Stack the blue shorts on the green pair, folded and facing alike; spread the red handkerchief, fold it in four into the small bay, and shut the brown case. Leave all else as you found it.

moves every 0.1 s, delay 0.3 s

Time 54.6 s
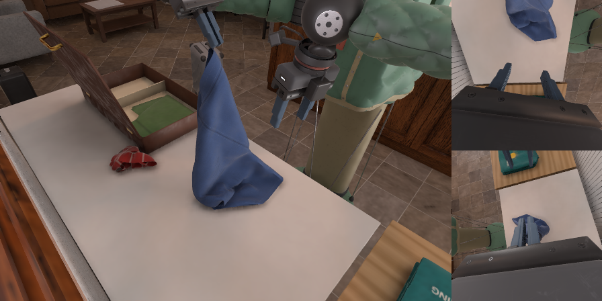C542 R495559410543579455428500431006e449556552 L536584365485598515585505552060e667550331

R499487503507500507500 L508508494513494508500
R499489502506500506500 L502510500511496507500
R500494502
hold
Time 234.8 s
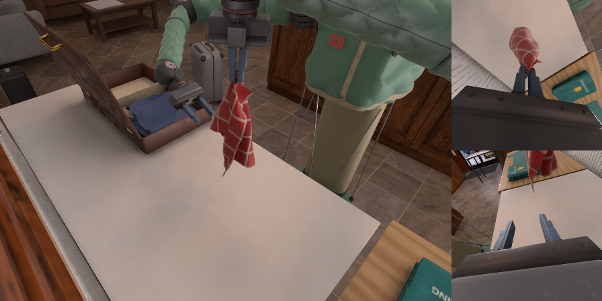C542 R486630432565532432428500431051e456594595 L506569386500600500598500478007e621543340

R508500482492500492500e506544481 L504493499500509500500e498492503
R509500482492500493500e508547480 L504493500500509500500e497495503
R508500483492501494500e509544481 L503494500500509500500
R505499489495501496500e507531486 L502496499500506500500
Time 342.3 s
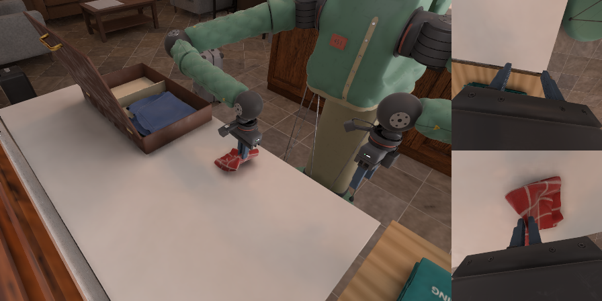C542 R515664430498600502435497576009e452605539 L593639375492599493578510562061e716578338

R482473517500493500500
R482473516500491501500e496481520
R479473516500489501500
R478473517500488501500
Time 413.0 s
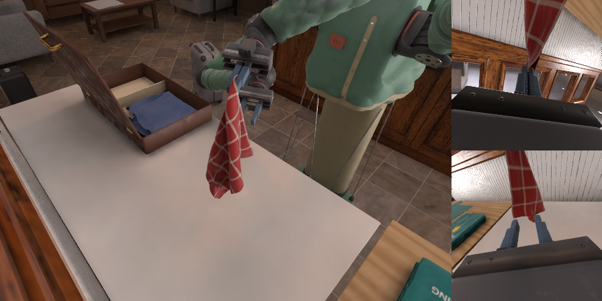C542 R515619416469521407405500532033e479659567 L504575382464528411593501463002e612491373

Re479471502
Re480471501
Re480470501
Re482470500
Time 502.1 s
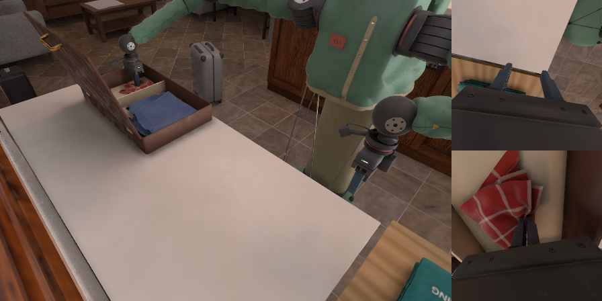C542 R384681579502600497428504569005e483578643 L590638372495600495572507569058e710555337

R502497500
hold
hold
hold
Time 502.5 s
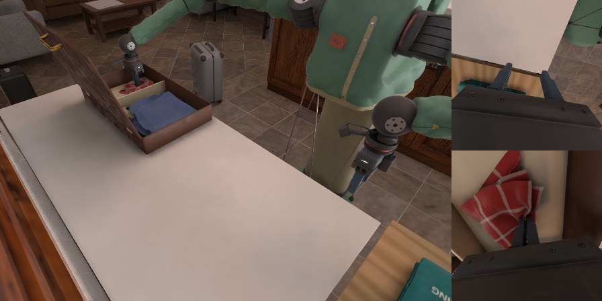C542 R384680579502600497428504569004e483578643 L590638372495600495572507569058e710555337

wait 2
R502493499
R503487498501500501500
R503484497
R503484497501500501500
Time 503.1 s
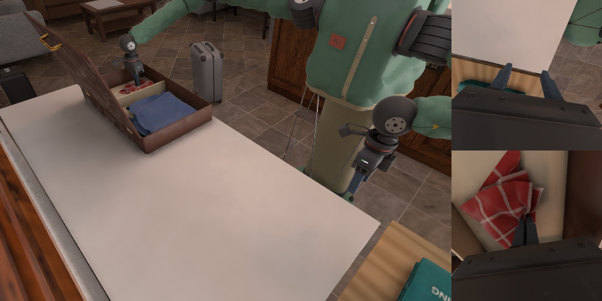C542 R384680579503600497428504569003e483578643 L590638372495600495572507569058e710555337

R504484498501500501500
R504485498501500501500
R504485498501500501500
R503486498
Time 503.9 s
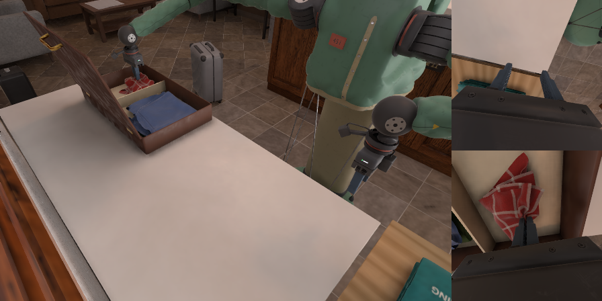C542 R386669577500600500428500569003e486574646 L590638372495600495572507569058e710555337

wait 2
R506487496
R509476492
R510470490
R510472490
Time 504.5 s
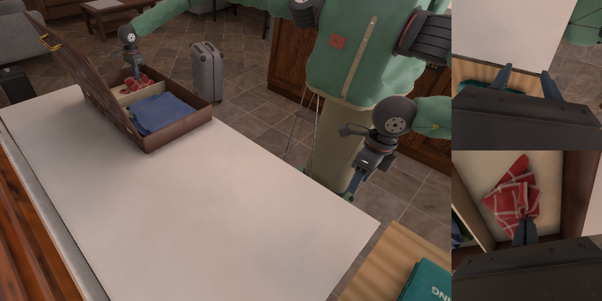C542 R386669577500600500428501569003e486574646 L590638372495600495572507569058e710555337

R509473491500501500500
R508474492e500503500 Le494498498
R505474493500501500500
R504471494500501500500
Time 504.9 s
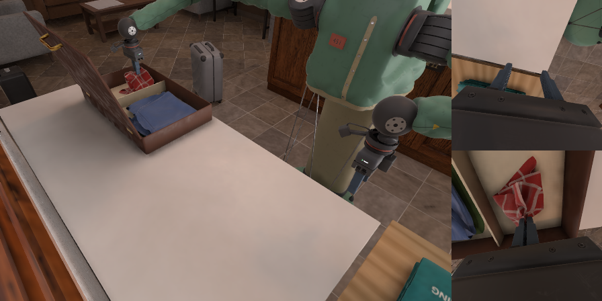C542 R390658573500600500428500569003e488571648 L590638372495600495572507569058e710555337

R504471496
R503473497500502500500
R501473497500502500500
R500473497500503500500
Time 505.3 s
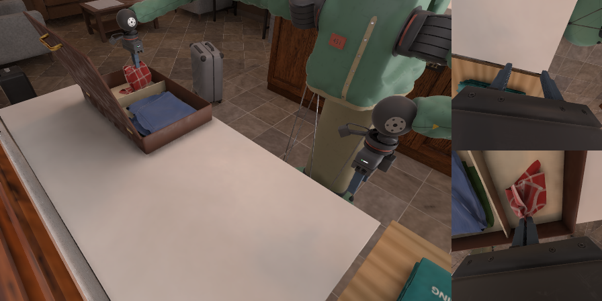C542 R391647570500600500429500570003e489571649 L590638372495600495572507569058e710555337

R500473497500503500500
R500473497500503500500
R500475497500504500500
R499477497500504501500
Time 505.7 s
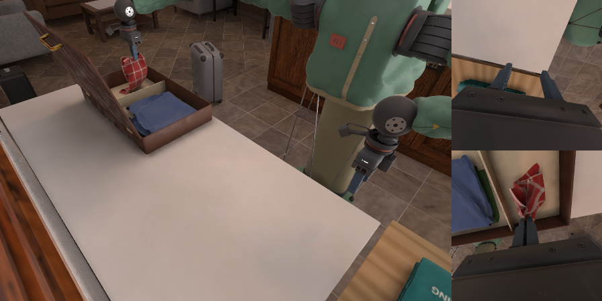C542 R391637569500600500431500573003e489570649 L590638372495600495572507569058e710555337

R499479497500505500500
R498480497500505500500
R498481498500506500500
R497481498500507500500
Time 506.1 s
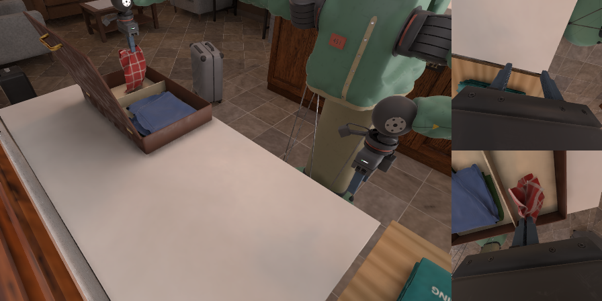C542 R391628568500600500435500576003e489570648 L590638372495600495572507569058e710555337

R497482499501508500500
R496483499501508501500
R496485499500509501500
R495485499500509500500
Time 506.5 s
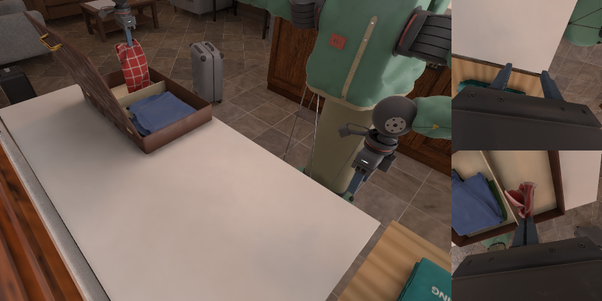C542 R389620567500600499442501582003e487571647 L590638372495600495572507569058e710555337

R494486500500510500500
R494488500500510500500
R498492500
R501496500500502500500
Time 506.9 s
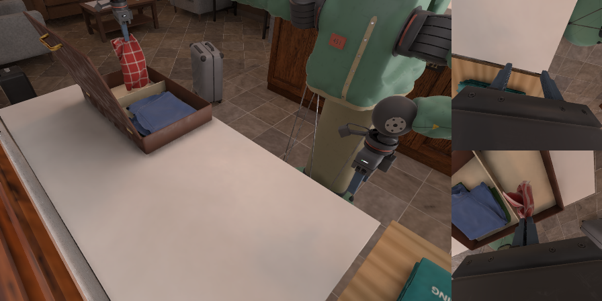C542 R387615566500600500453500588003e485572645 L590638372495600495572507569058e710555337

hold
hold
hold
hold
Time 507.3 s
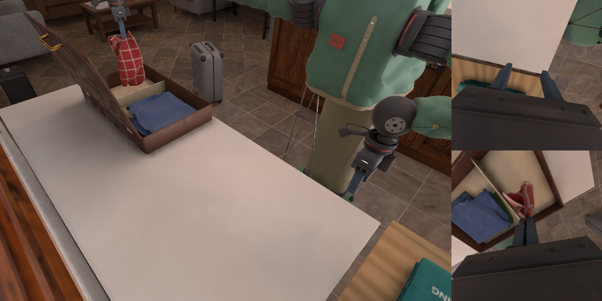C542 R385613566500600500460500592003e484572644 L590638372495600495572507569058e710555337

hold
hold
hold
hold
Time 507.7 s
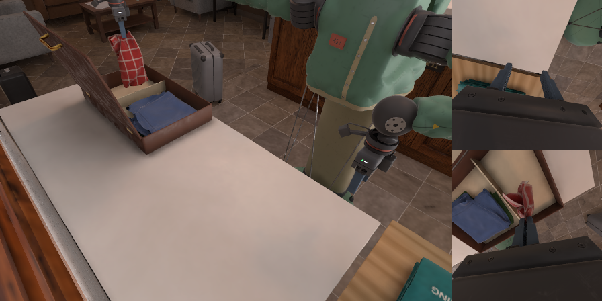C542 R385613566500600500460500592003e484572644 L590638372495600495572507569058e710555337

hold
hold
hold
hold
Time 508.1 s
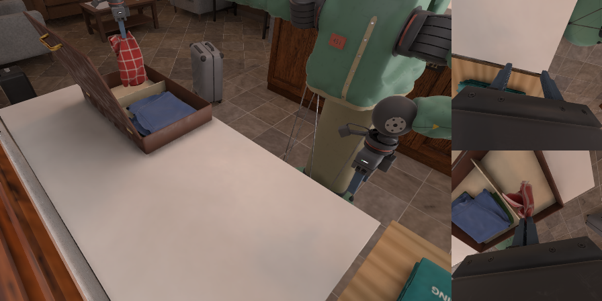C542 R385613566500600500460500592003e484572644 L590638372495600495572507569058e710555337

hold
hold
hold
hold
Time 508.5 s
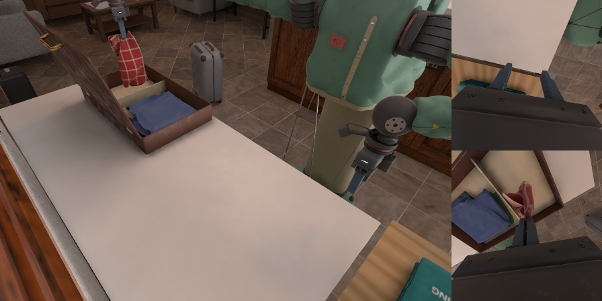C542 R385613566500600500460500592003e484572644 L590638372495600495572507569058e710555337

hold
R501499500500507500500
R500500501500513500500
R500501501500515500500
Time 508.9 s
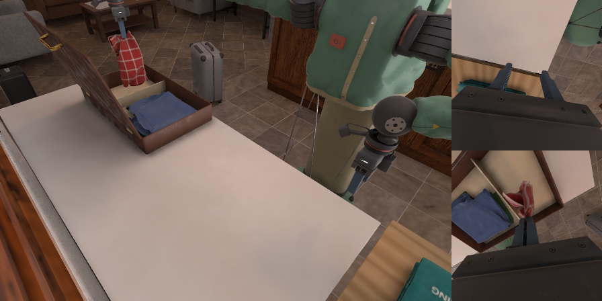C542 R385613566500600500460500592003e484572644 L590638372495600495572507569058e710555337

R500500501500515501500
R500500500500516501500
R501500500500516500500
R501501500500515500500
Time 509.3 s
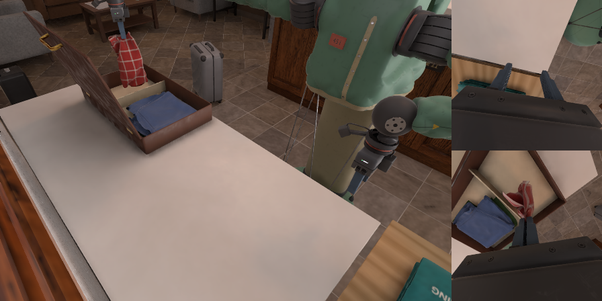C542 R384614567500600500479500598003e484572644 L590638372495600495572507569058e710555337

R500501501500515500500
R500501501500516500500
R500501501500516500500
R501501500500515500500
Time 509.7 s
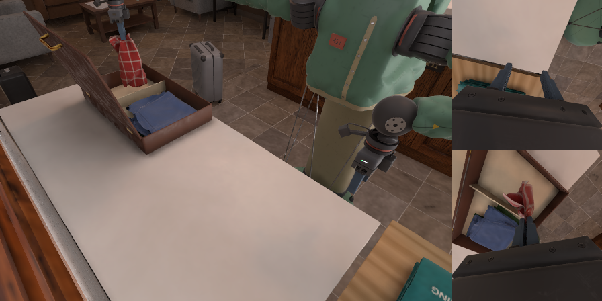C542 R384615567500600500501500600003e484572644 L590638372495600495572507569058e710555337

R501501500500515500500
R500501500500515501500
R500501501500515501500
R501501501500515500500
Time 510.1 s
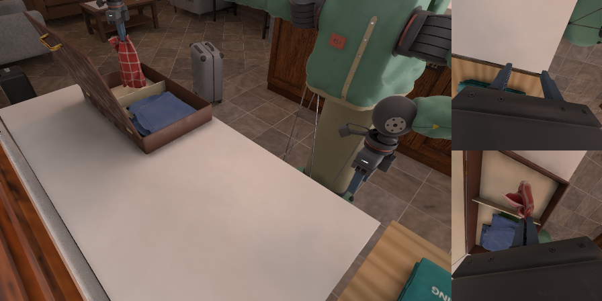C542 R384616567500600500523500597003e484573644 L590638372495600495572507569058e710555337

R501500501500515500500
R500500500500515500500
R500501501500515500500
R500501501500516500500
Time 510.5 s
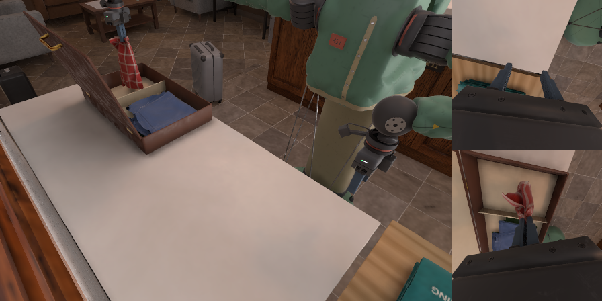C542 R383618567500600500544500590003e484573644 L590638372495600495572507569058e710555337

R500501501500516500500
R500501500500515500500
R501501500500514500500
R501500500500509501500
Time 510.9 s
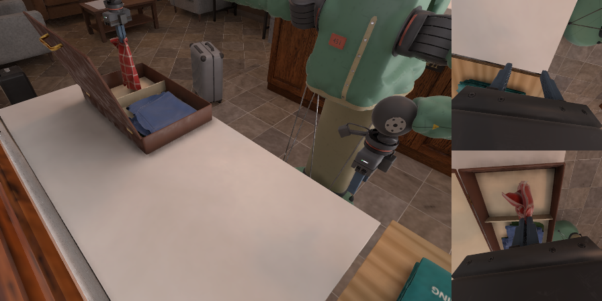C542 R382619568500600500563500578003e484573643 L590638372495600495572507569058e710555337

hold
R502498501500501500500
hold
hold
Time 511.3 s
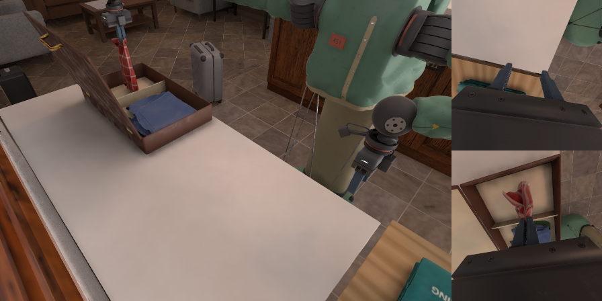C542 R382620568500600500572500569003e484573644 L590638372495600495572507569058e710555337

hold
hold
hold
hold
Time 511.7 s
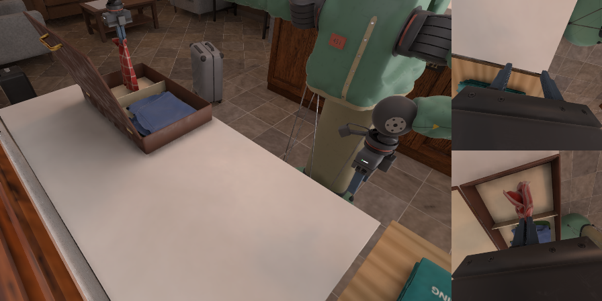C542 R382620568500600500573500569003e484573644 L590638372495600495572507569058e710555337

hold
hold
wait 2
R501498499
R500501498
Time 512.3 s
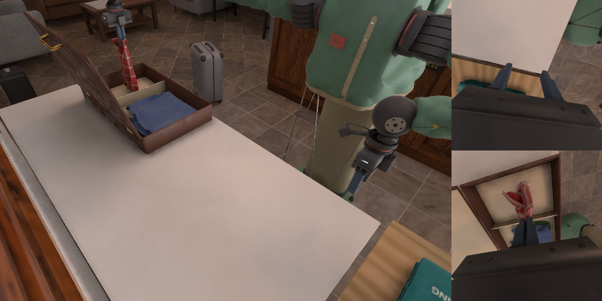C542 R382620568500600500573500569003e484573644 L590638372495600495572507569058e710555337

R498504497
R496506495
R495506494
R495507493
R494506493
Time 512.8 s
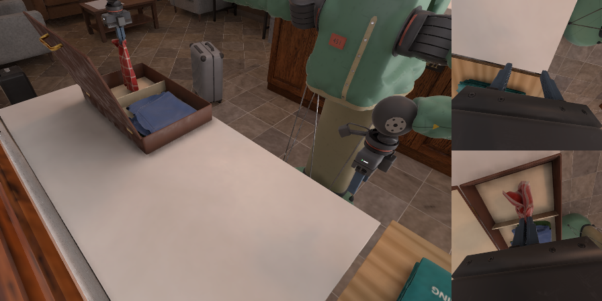C542 R381621567500600500573500569003e483574642 L590638372495600495572507569058e710555337

R493506492
R491506490
R490507488e485507482
R489507487e484507481
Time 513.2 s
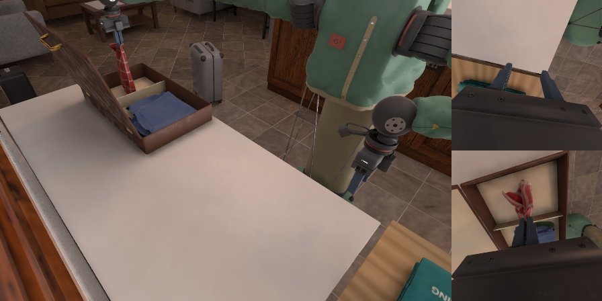C542 R378625564500600500573500569003e480576639 L590638372495600495572507569058e710555337

R488506486e485508480
R489507487
R490507488
R491509489
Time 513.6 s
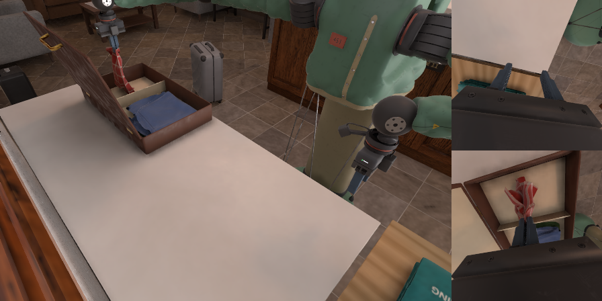C542 R373629559500600500573500569003e475578633 L590638372495600495572507569058e710555337

R491510489
R491511490
R491511490
R492511490
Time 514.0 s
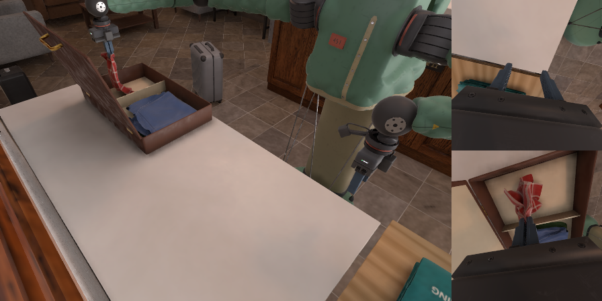C542 R368633554500600500573500569003e471581627 L590638372495600495572507569058e710555337

R493511491
R493511491
R493510492
R493510491
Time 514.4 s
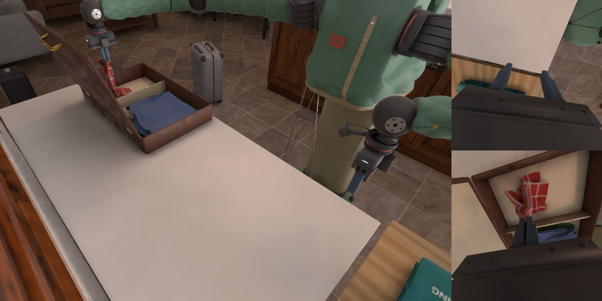C542 R364639549500600500573500569003e468584622 L590638372495600495572507569058e710555337

R493511491501500500500
R494511492502500499500
R494511492502500498500
R494511493502500498500e488505476
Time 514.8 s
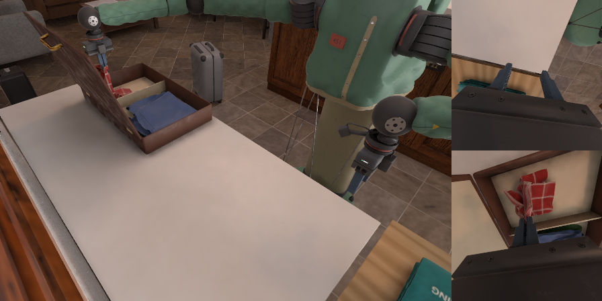C542 R361644546500600500573500569003e465587617 L590638372495600495572507569058e711555337

R495511493502500498500e489507476
R496508494502500498500e489508476
R498505496
R500500498
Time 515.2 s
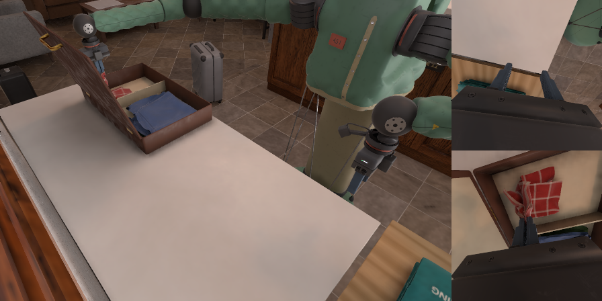C542 R357650542504600503572495569003e462589610 L590638372495600495572507569058e711555337

hold
hold
hold
hold
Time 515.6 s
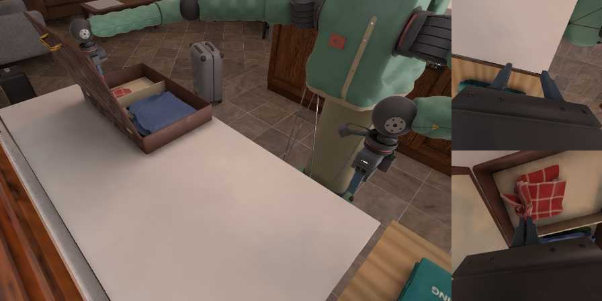C542 R356652541505600505572493569003e461590607 L590638372495600495572507569058e711555337

hold
hold
R502501500498501503500
R503504501495501506500
R505506502494500507500
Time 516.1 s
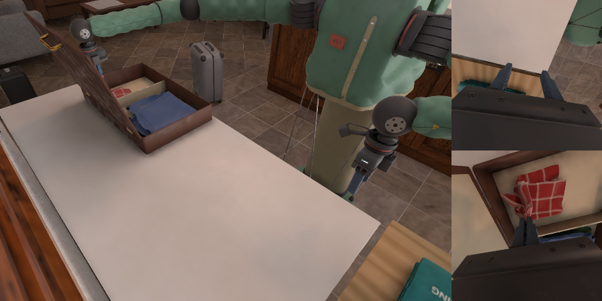C542 R356652541505600504572493569003e461590607 L590638372495600495572507569058e711555337

R506505501493500507500
R506505502493500507500
R506505503493500507500
R508506503492500508500
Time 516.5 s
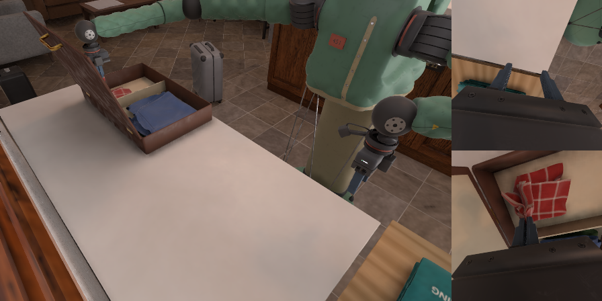C542 R357655542496600497573505569003e464590615 L590638372495600495572507569058e711555337

R509507505492500508500
R510506506492500508500
R511507507492500509500
R512506508492500509500
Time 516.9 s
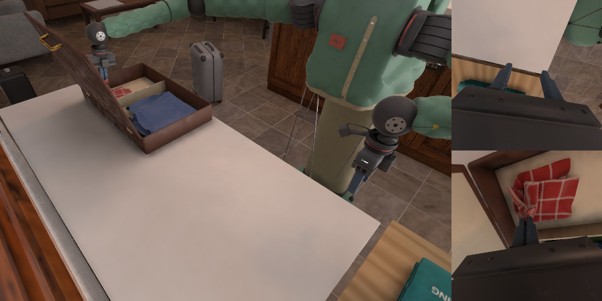C542 R360658543487598488571518568003e470587625 L590638372495600495572507569058e711555337

R513507509492500508500
R513507508492500507500
R512509508493500507500
R512509509493500507500
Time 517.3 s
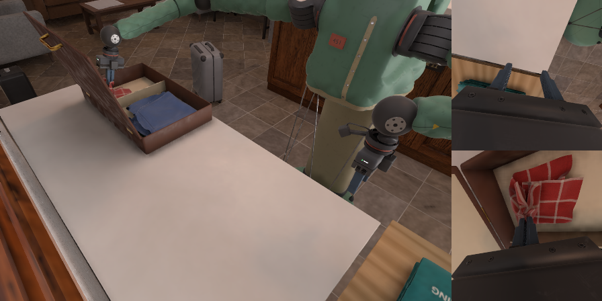C542 R364661546475594477568534565003e477583635 L590638372495600495572507569058e711555337

R512509509493500507500
R511510508494500507500
R510509507495500506500
R508508506495500505500
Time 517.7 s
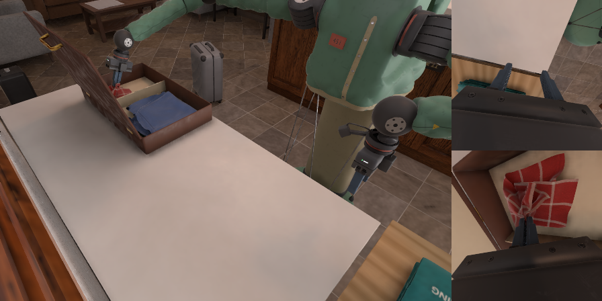C542 R368666549466588468564547561003e483578642 L590638372495600495572507569058e710555337

R506508505495500505500
R505508504496500505500
R505506503496500505500
R505506503496500504500
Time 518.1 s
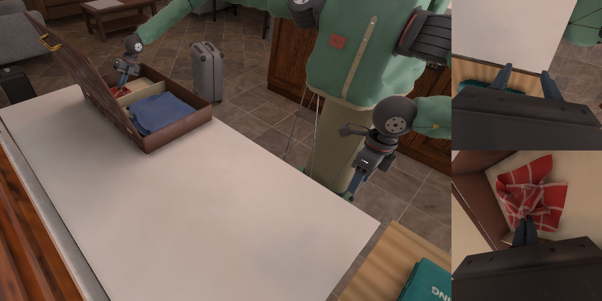C542 R372670552459583461560556557003e486574646 L590638372495600495572507569058e710555337

R504505503497500503500
R503502501498500502500
hold
hold
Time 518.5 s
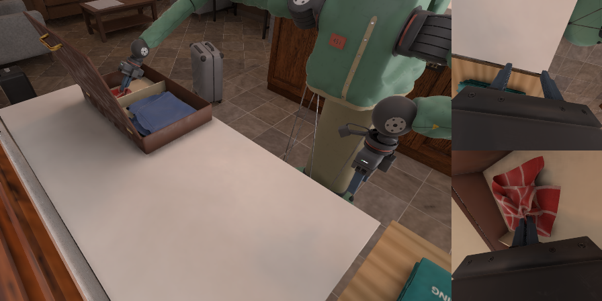C542 R373674554454578457557563553003e487573647 L590638372495600495572507569058e710555337

R501498500
R501498500500500501510
R502498501500500501507
R503497501500500500515
R504497502
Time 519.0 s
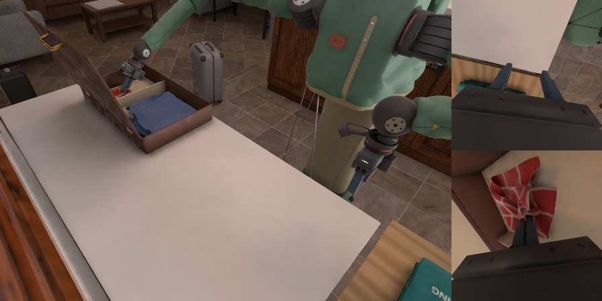C542 R373675554453577456556564553003e487573647 L590638372495600495572507569058e710555337

R505497503500500500512
R505497504
R506497505
R507498506
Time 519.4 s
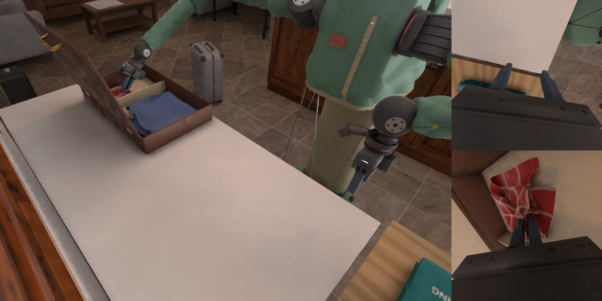C542 R374675555453577456556564553021e488572648 L590638372495600495572507569058e710555337

R509498508501500499503
R511497509
R513497510501500499500
R513497510502500498500
